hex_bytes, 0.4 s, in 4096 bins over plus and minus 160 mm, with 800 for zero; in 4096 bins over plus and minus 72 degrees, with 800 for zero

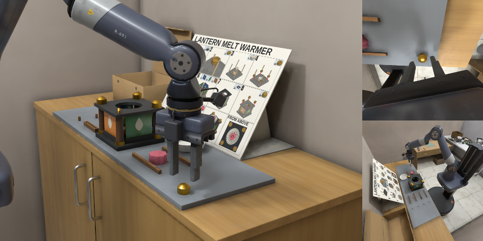R 10 356 837, 1 100 -1, 80 -1 -60, 41. Base. Camera 414, 0 29 96, 100 -1 0

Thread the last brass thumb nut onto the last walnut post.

7FA7FF9418008008009F8800800800
